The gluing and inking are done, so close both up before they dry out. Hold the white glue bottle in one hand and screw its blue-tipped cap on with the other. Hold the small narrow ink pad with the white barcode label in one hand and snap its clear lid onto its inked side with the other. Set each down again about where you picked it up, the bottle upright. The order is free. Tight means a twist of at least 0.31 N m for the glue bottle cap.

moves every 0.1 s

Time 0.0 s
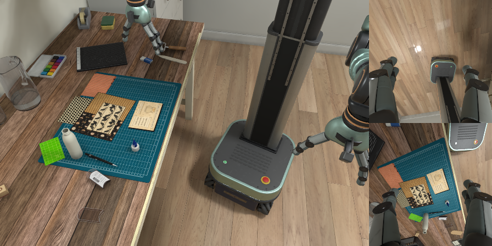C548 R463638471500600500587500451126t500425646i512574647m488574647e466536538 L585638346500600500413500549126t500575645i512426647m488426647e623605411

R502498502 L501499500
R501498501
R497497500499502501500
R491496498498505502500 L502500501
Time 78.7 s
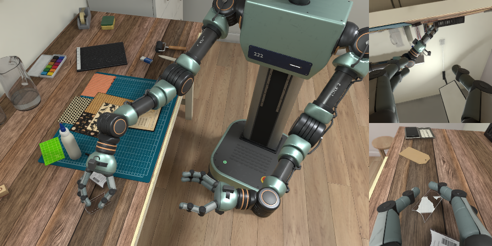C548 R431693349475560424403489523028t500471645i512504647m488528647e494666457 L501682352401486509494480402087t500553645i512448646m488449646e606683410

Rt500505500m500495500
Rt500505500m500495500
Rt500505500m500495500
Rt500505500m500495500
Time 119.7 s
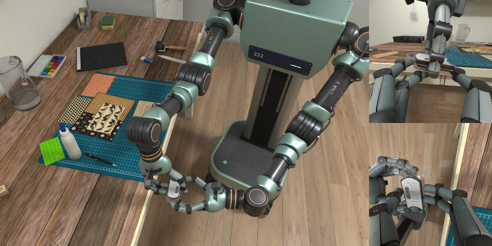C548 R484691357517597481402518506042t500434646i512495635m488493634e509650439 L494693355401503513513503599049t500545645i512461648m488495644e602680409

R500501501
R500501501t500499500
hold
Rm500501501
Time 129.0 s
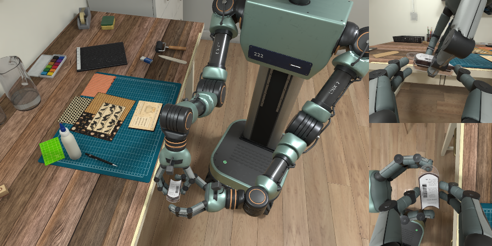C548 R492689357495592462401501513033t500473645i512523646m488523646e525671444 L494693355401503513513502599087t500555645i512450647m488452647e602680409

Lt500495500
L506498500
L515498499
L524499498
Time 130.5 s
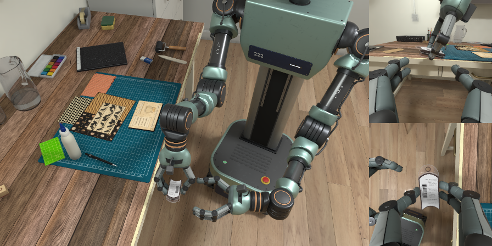C548 R492689357495592462401500513033t500473645i512523646m488523646e524671444 L511693353401503513513502599084t500552645i512450647m488451646e613689413

hold
hold
hold
R500499501502495501500 L500499501508501499500t500492500i500508500m500509500
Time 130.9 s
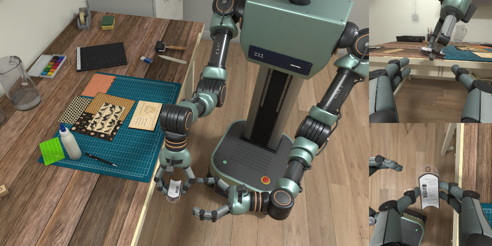C548 R492689357496592462401500512033t500473645i512523646m488523646e525671444 L511692353401503513513501599084t500551645i512450647m488451646e613689412

R500499501503489502500 L500499501517502498500t500488500i500512500m500513500
R500498501504484503500 L499499501526502497500i500512500m500512500
R500499502505480503500 L499499501531502496500t500493500i500512500m500512500
R499498502505476503500 L499497502536503494500t500495500i500512500m500512500
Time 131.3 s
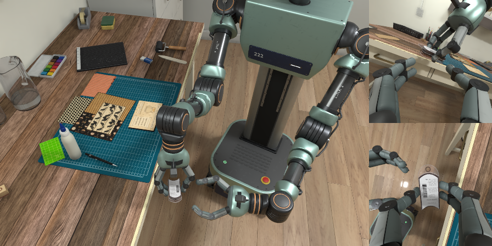C548 R492689357500594467400497492033t500473645i512523646m488523646e522668443 L511692353401502516515469594060t500540645i512462647m488464646e612687410

R499499502504475503500 L500497502537503494500t500489500i500511500m500505500
R500498502504475503500 L499498502537503493500t500489500i500505500m500505500
R500499502504475502500 L499498501537503493500t500497500i500503500m500503500
R500498502504475502500 L500497501537503493500t500488497i500512498m500514498
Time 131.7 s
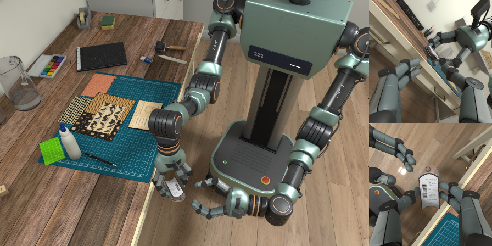C548 R492689358508596475412495452033t500473645i512523646m488523646e518663441 L510692353403501522513420558042t500531646i512472647m488472646e611685407

R500499502503474501500 L500497502537503492500t500496499i500503499m500502499
R500499502503475501500 L500496502535503492500t500487497i500509498m500507498
R500499502502475501500 L500497502533503492500t500503501i500495501m500495501
R500498501502475500500 L500497502526502494500
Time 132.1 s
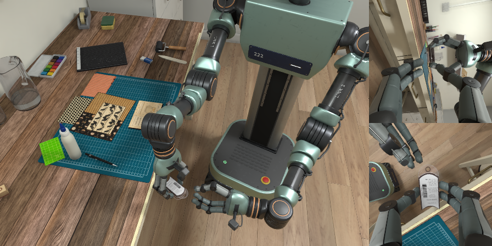C548 R492689358514597483435496424033t500473645i512523646m488523646e515656439 L510691354404500527504401513029t500523644i512477646m488476646e610682405

R500498501501474499500 L500497501519501496500
R499498502501476499500 L501498502510501498500t500503501
R500499502501478499500 L501498501504501499500
R500499502500483499500
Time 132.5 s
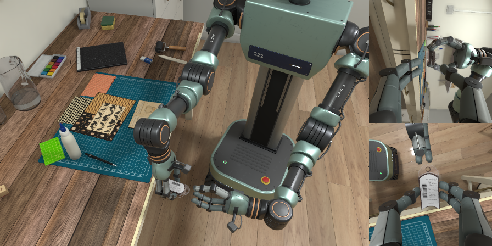C548 R492689359520597490461498408033t500473645i512523646m488523646e512647436 L510691354404499528501400500038t500528645i512473647m488473646e610682404

R501499502500488499500
R501499502500493500500
hold
hold
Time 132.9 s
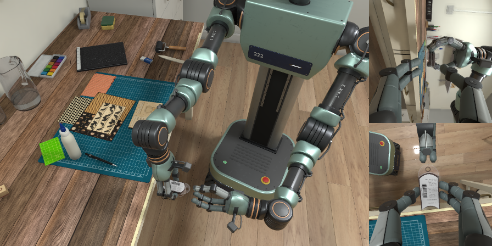C548 R492689359522597492473499404033t500473645i512523646m488523646e511644436 L510691354404499528501400500038t500528645i512473647m488473646e610681404

L493499504
L484499507499499500500
L478498508
L477498507500499499500
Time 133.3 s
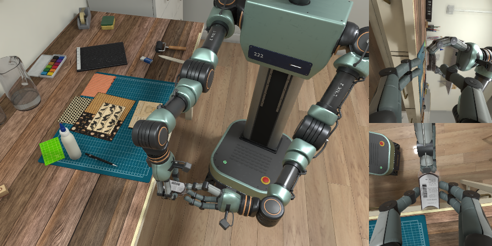C548 R492689359521597492472499404033t500473645i512523646m488523646e511644436 L504691356404499527501400500038t500528645i512473647m488473646e607680405

L478499508
L480499507
L483499507499499500500
L487498505
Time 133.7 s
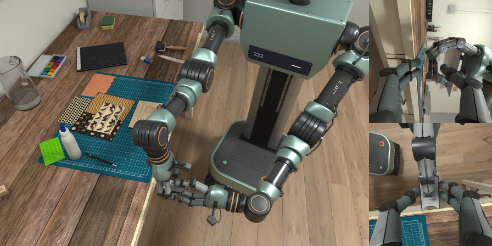C548 R492689359521597492472499404033t500473645i512523646m488523646e511644436 L495691358403500526500400501038t500528645i512473647m488473646e601675404

hold
hold
hold
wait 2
Lt500495500i500505500m500505500
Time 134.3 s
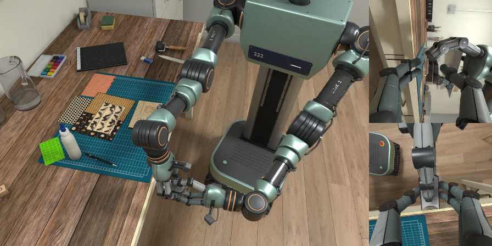C548 R492689359521597492472499404033t500473645i512523646m488523646e511644436 L494691359403500526500400501038t500528645i512473647m488473646e600675404

hold
Lt500495500i500505500
Lt500495500i500505500m500505500
Lt500495500i500505500m500505500
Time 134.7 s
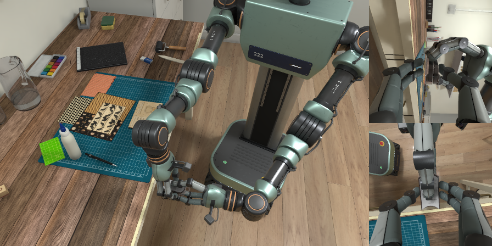C548 R492689359521597492472499404033t500473645i512523646m488523646e511644436 L494691359403500526500400501025t500521645i512479647m488479646e600675404

Lt500495500i500505500m500505500
Lt500495500i500505500m500505500
Lt500501500i500505500m500505500
Lt500501500i500505500m500505500
Lt500495498i500503499m500502499
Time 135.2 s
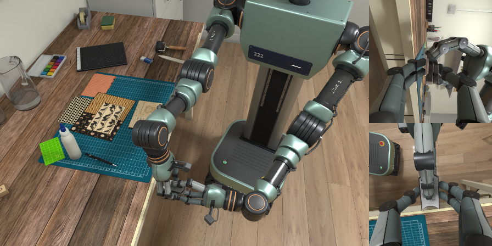C548 R492689359521597492472499404033t500473645i512523646m488523646e511644436 L494691359403500526500400501018t500520646i512485647m488485647e600675404

L500498501t500483493i500509496m500509496
R501499502 Lt500471486i500518491m500517492
Lt500466480i500525487m500525488
Lm500525488
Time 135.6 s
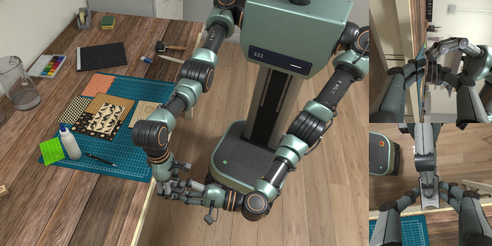C548 R492689359521597492472498404033t500473645i512523646m488523646e511644436 L494691359403500526500400501013t500515644i512486646m488485646e600674404

Li500526487m500526487
Lt500470482
hold
hold
hold
hold
hold
hold
hold
hold
Lt500470483
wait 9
Li500526486
hold
hold
hold
hold
hold
hold
hold
Lm500526486
hold
hold
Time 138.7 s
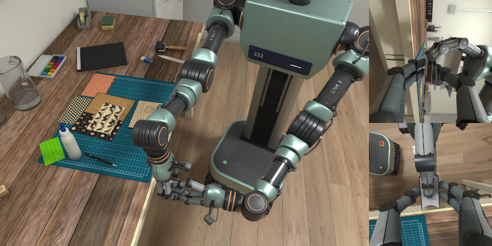C548 R492689359521597492472499404033t500473645i512523646m488523646e511644436 L494691359403500526500400501012t500515644i512486646m488486646e600674404

Lm500526487
hold
hold
Li500526486
hold
hold
hold
hold
hold
hold
hold
hold
Lt500470483
Lm500526486
hold
Lt500471484
hold
hold
hold
hold
hold
hold
hold
hold
hold
hold
hold
Li500527486
hold
hold
hold
hold
hold
hold
hold
Lm500526486
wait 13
Lt500475488i500523489m500523489
Lt500489496i500510496m500510496
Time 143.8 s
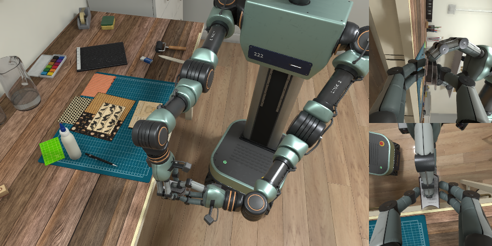C548 R492689359521597492472499404033t500473645i512523646m488523646e511644436 L494691359403500526500400501012t500515644i512486646m488486646e600674404

Lt500501500i500499500m500499500
Lt500501500i500498500m500498500
Lt500502499i500497500m500497500
Lt500503500i500497500m500496500
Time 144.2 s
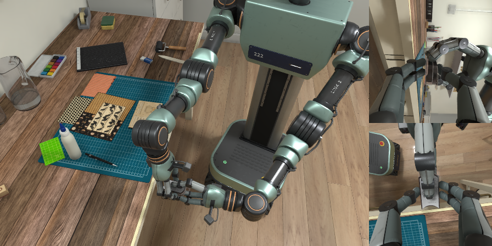C548 R492689359521597492472499404033t500473645i512523646m488523646e511644436 L494691359403500526500400501018t500518645i512483646m488483646e600674404

Rt500510497i500493498 Lt500507500i500493500m500494500
Lm500494500
hold
hold
hold
